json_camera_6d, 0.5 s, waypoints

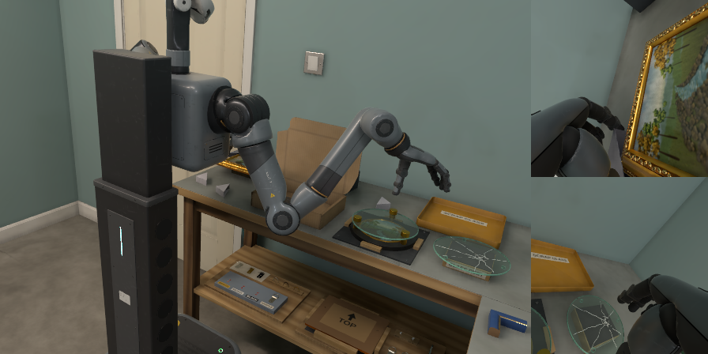R 404 26 1111, 14 91 38, 99 -17 4, 96, tips 17 -13 122, 29 106 123, 6 107 125, -18 107 121. L -116 -100 1792, -16 70 69, -94 10 -32, 49, tips 16 -2 124, 28 -91 125, 6 -44 71, -13 -41 63. Base. Camera 622, 7 -93 -36
{"right": {"position": [0.404, 0.026, 1.111], "rotation": [-0.098, -0.372, 0.923, 0.985, -0.166, 0.037], "gripper": 0.096, "thumb": [0.017, -0.013, 0.122], "index": [0.029, 0.106, 0.123], "middle": [0.006, 0.107, 0.125], "ring": [-0.018, 0.107, 0.121]}, "left": {"position": [-0.116, -0.100, 1.792], "rotation": [0.297, 0.703, -0.647, -0.941, 0.101, -0.323], "gripper": 0.049, "thumb": [0.016, -0.002, 0.124], "index": [0.028, -0.091, 0.125], "middle": [0.006, -0.044, 0.071], "ring": [-0.013, -0.041, 0.063]}, "base": [0.000, 0.000, 0.000]}

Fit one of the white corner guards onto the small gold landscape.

{"right": {"position": [0.404, 0.026, 1.111], "rotation": [-0.098, -0.373, 0.923, 0.985, -0.166, 0.037], "gripper": 0.096, "thumb": [0.017, -0.013, 0.122], "index": [0.029, 0.106, 0.124], "middle": [0.006, 0.107, 0.125], "ring": [-0.018, 0.107, 0.121]}, "left": {"position": [-0.112, -0.092, 1.777], "rotation": [0.296, 0.698, -0.652, -0.941, 0.096, -0.325], "gripper": 0.046, "thumb": [0.016, -0.004, 0.124], "index": [0.028, -0.089, 0.125], "middle": [0.006, -0.044, 0.071], "ring": [-0.013, -0.041, 0.063]}, "base": [0.000, 0.000, 0.000]}
